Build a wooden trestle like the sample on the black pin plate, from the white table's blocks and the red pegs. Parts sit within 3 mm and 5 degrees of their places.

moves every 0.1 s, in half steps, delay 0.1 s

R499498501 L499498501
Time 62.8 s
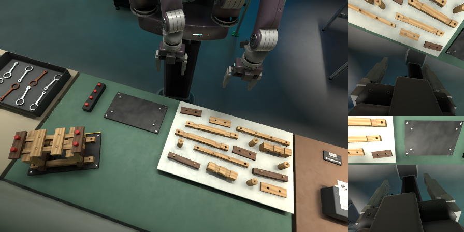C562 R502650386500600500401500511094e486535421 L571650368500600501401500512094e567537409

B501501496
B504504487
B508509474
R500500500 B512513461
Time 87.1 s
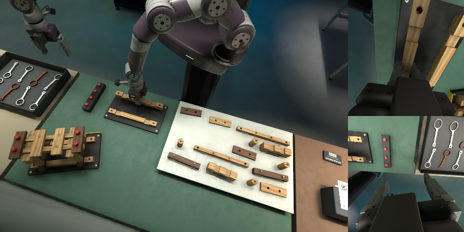C562 R375652406500600500400500504094e428556429 L463705379500600500470500405024e493585384

hold
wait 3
L503504500
L503512500
L503514500
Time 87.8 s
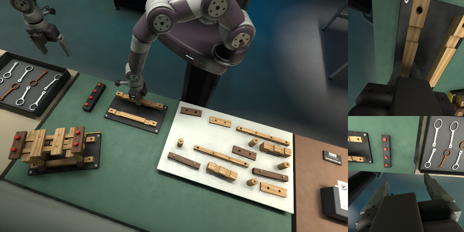C562 R375652406500600500400500504094e428556429 L463706379501600500470500405024e493585384

L503514500
L503516500
L503514500
L503512500
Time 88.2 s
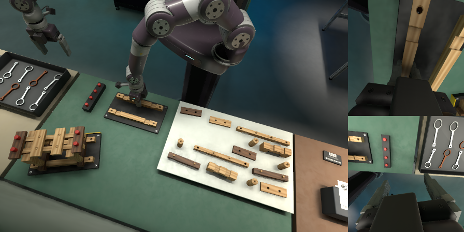C562 R375652406500600500400500504094e428556429 L463710379501600500470500405024e492589384

L503508500
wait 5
L503502500500500500514
L503502500500500500512
hold
hold
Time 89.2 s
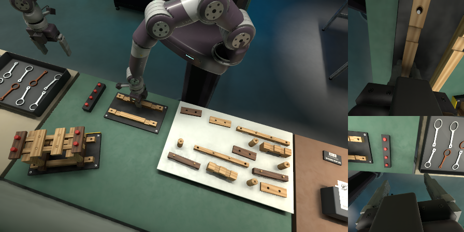C562 R376652406500600500400500504094e428556429 L463711379500600500470500405024e491590383

hold
hold
hold
hold
L503494500
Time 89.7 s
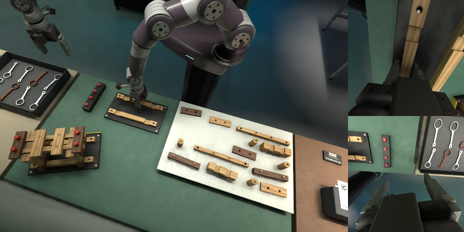C562 R375652406500600500400500504094e428556429 L463711379501600500470500405036e491590383

L503482500
L507466498
L515448492
L533448481
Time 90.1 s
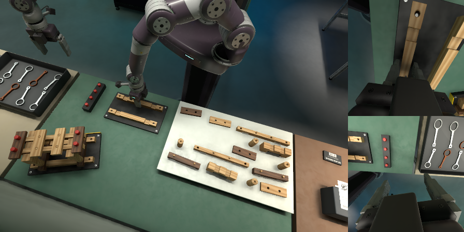C562 R375652406500600500400500504094e428556429 L464706379500600500470500405036e492587383

L559466467
L576480453
L589488445500498500500
L593492443
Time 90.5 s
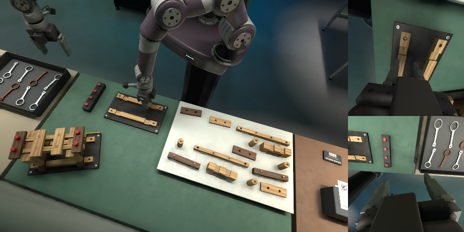C562 R376652406500600500400500504094e428556429 L477699371500600500470500405036e498577378

L594492444
L594490444
L594490444499498499500e553484448
Re500502500 L596490443e568490456
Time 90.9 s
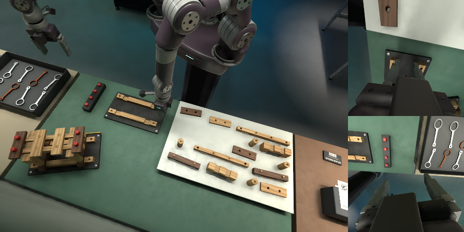C562 R375652406500600500400500504094e428556429 L496697359499600500471500404036e508572367

Re499500499 L596490443e581494462
L596490443e578492462
L596492443e570492457
L594492442499498499500e568492456
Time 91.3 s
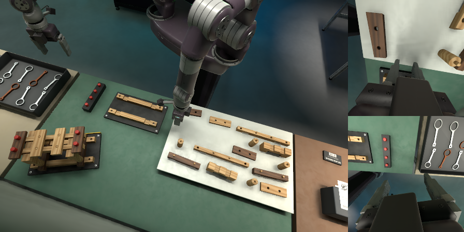C562 R376652406500600500400500504094e428556429 L514696349499600500471500404036e524570359

L596490443e570492457
L598490443500498497500e571494459
L597492441
L597492444
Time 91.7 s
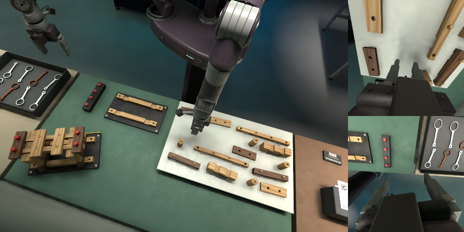C562 R376652406500600500400500504094e428556429 L536694335499600500473500404036e540568350

L597490444
L597492444499498499500
L596492443
L596492446
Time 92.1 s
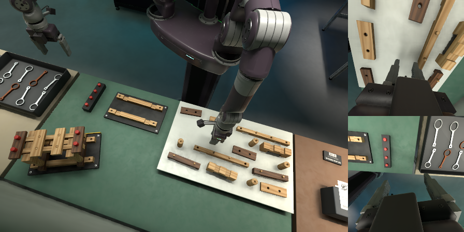C562 R376652406500600500400500504094e428556429 L555692324498600500474500404036e555568344

L594494444
L594496444498498496500
L594498444
L594500444
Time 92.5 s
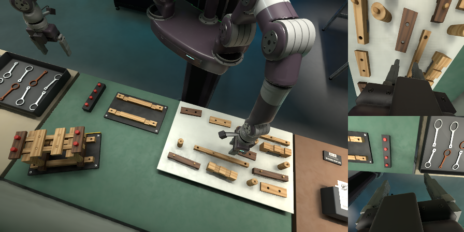C562 R376652406500600500400500504094e428556429 L575691312499600500475500403036e568570340

L594502444
L594504444500498497500
L594504444
L589504448
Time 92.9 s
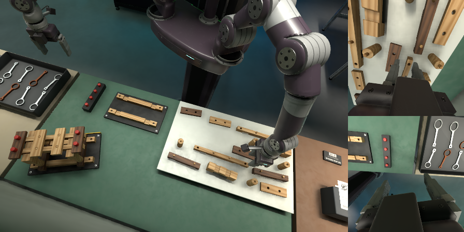C562 R376652406500600500400500504094e428556429 L595692300499600500475500403036e580576336

L582506452
L570510460500500500500
L556514470
L540514479
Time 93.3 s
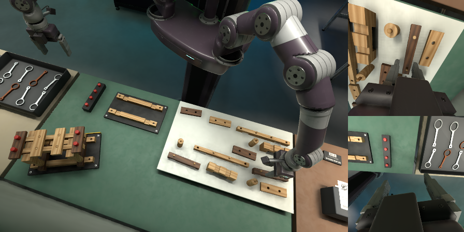C562 R376651406500600500400500504094e428556429 L611694290499600501475501403036e589585332

L525510487499498499500
L514506493
hold
hold
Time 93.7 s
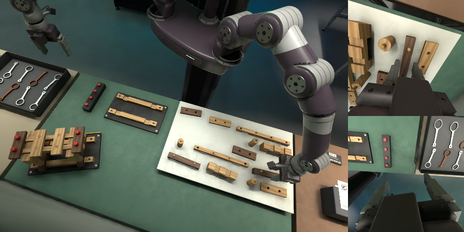C562 R376651406500600500400500504094e428556429 L616697287499600501476501403036e593591330

hold
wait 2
L497498503
L496496504
hold
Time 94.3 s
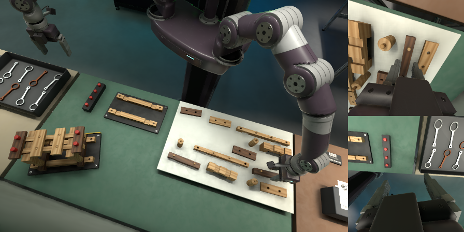C562 R376651406500600500400500504094e428556429 L616696287499600501476500403036e593591330

L500498503
hold
hold
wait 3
L500508503
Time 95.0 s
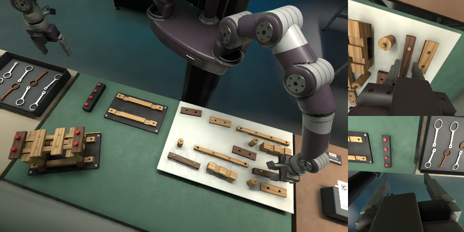C562 R376652406500600500400500504094e428556429 L616696287499600501476500403036e592590330

L499518504
L499530504
L500536503
L501528501
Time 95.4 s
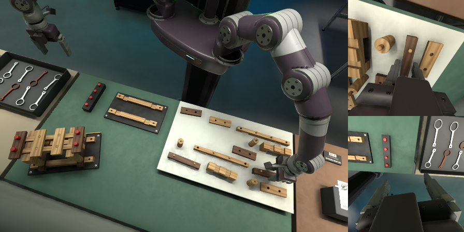C562 R376652406500600500400500504094e428556429 L615702288499600501476501403036e593594330

L501514501
hold
hold
L499498501500500500480
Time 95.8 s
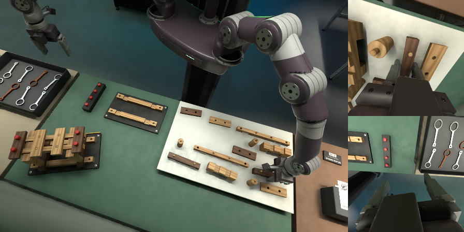C562 R376652406500600500400500504094e428556429 L616705287499600501476500403036e593597329

L499498501
L500498503
hold
L496488504500502500500
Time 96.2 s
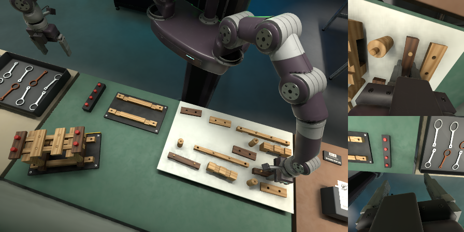C562 R376652406500600500400500504094e428556429 L615705287499600501476501403023e593597329

L491472508500504500491
L478458513499506499500
L462452522499510499500
L452460527500512500500
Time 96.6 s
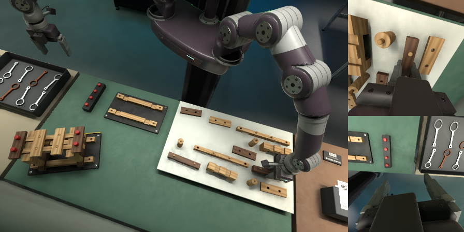C562 R376651405500600500400500504094e428556429 L612699289500600500473500404023e591591330

L453474526501512501500
L467488519501510501500
L484496510
hold
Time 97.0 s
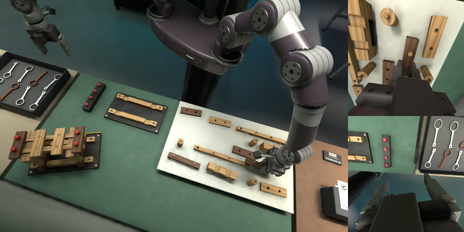C562 R376652406500600500400500504094e428556429 L603694294500600500465500406023e586582332

L501498501
hold
hold
L489496506500502500500
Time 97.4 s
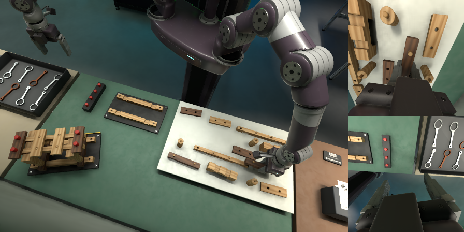C562 R376651406500600500400500504094e428556429 L603694293500600500465500406023e586582332

L474494514500506500500
L453490526500512500500
L432488538500518500500
L415486545500522500500
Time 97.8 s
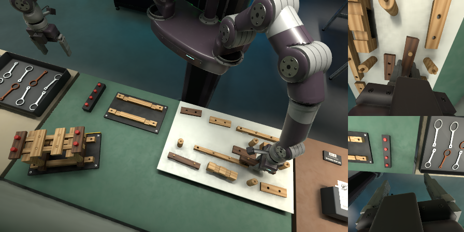C562 R376651405500600500400500504094e428556429 L596693297500600500459500409023e583579333

L407486548500526500500
L404488551501526501500
L403488553500526503500
L403488553500526503500
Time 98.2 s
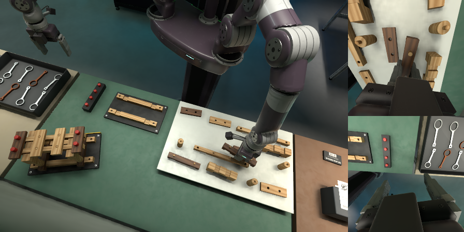C562 R376652406500600500400500504094e428556429 L576691307501600500443500418023e571572337

L404488551501526501500
L403490550503526503500
L403490550503526503500
L401488552500526503500e437486529
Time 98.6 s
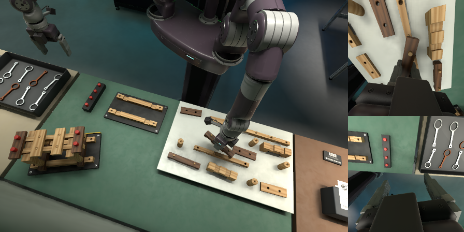C562 R376652406500600500400500504094e428556429 L555689317501600500428501431023e557566341

L401488552500526503500e434488535
L403488553501526501500e437490535
L404488551503528503500
L401490552502526504500
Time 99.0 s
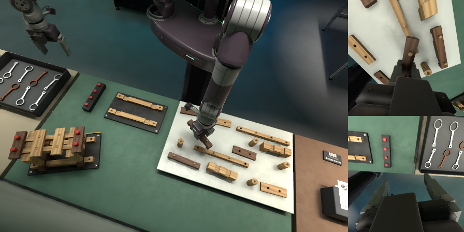C562 R376652406500600500400500504094e428556429 L536687327501600499417501444023e543563348

L401490552502526504500
L401494552501526501500
L401498552501526501500
L404508551503526503500
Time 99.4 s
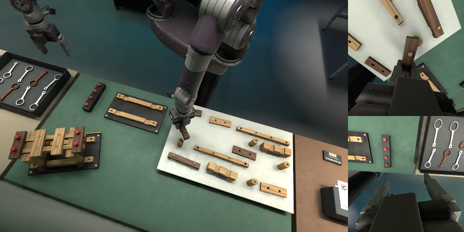C562 R376652406500600500400500504094e428556429 L512685338501600499407501464023e529562356

L404516551503526503500
L405520550502526504500
L405522550502526504500
L405524550501526501500
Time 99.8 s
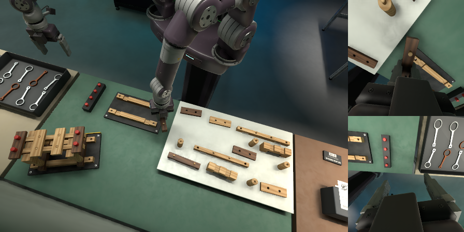C562 R375652406500600500400500504094e428556429 L494688347501600500402501480023e516567363

L405524550501526501500
L405524550500526503500
L405524550502526504500
L405522550502526504500
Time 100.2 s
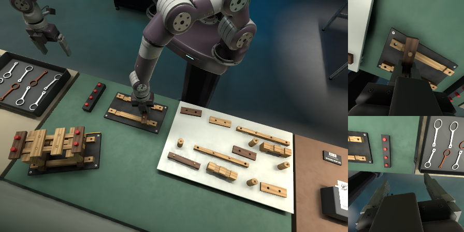C562 R375652406500600500400500504094e428556429 L471694359501600499400501502023e503575370

L408522550501526501500
L414522547501524501500
L420520542500522503500
L436516534500518503500
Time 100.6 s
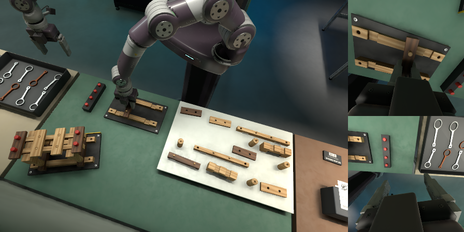C562 R375652406500600500400500504094e428556429 L451700369501600500402501521023e493586377

L451512526500514503500
L467506516500508503500
L481502510501506501500
L492500506
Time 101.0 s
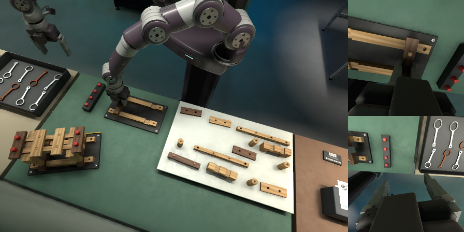C562 R375652406500600500400500504094e429556429 L441702373500600500404500529023e488594381

hold
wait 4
L504498498
hold
L504498498
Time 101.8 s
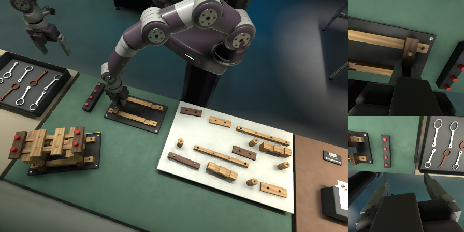C562 R375652406500600500400500504094e428556429 L440702374500600500405500530023e488595381

hold
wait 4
L501502499
L500508497501498499500
L501514499
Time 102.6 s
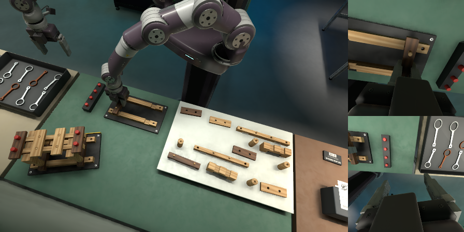C562 R375652406500600500400500504094e428556429 L440703373500600500405500530023e488595381

L503518500500500500500
L503520500
L501518501
L504514501
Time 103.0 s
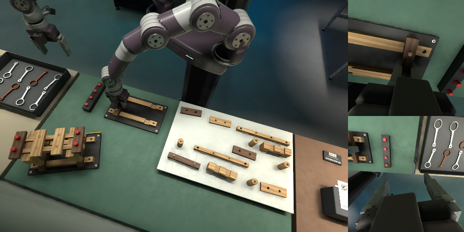C562 R375652406500600500400500504094e428556429 L440706373501600501404501530023e487599381

L503508500
hold
hold
hold
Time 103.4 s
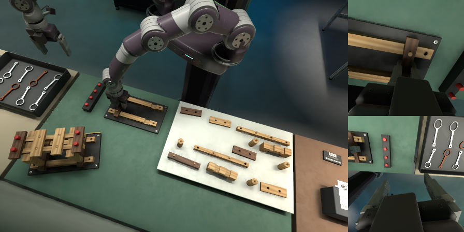C562 R375652406500600500400500504094e428556429 L440709373501600501405501530023e487602381

hold
hold
L503498500500500500515
L503498500500500500513
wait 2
L504492501
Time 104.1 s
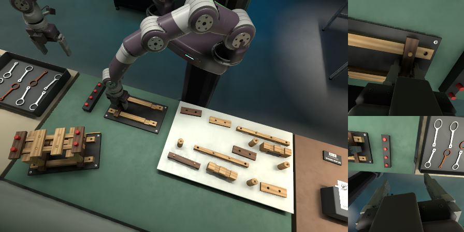C562 R375652406500600500400500504094e428556429 L440709373501600501405501530036e487602381

L504480501
L507464495500498500500
Re497504497 L513446488499494501500e515456495
L530446475499484501500
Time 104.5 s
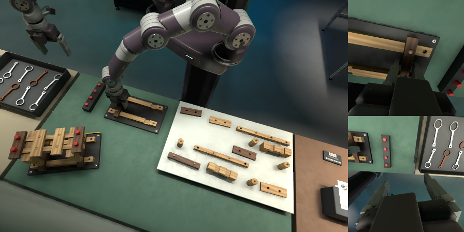C562 R375652406500600500400500504094e428556429 L441705373501600501404501529036e487598381

L551460457500474500500
L564474442500466500500
L570482436500464500500
L571484435500462500500
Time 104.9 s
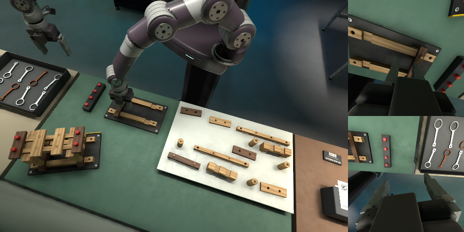C562 R376652406500600500400500504094e428556429 L450697365499600500401499512036e494586376

L573484436499462499500
L573484436500462497500
L573484436500462497500
L573486436499462499500
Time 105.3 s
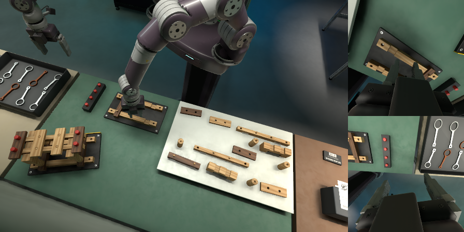C562 R375652406500600500400500504094e428556429 L463694353499600500401499488036e501579367

L574486434499462499500
L574486434499462499500
L573484436500462500500
L573484436500462500500
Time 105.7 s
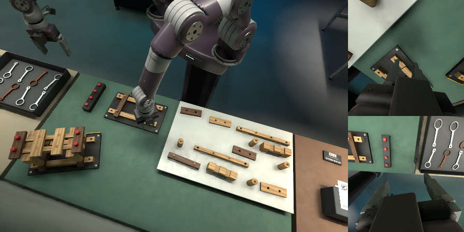C562 R375652406500600500400500504094e428556429 L480690337499600500410499457036e510574359

L574484434500462497500
L574486434500462497500
L573486436499462499500
L573490436499462499500
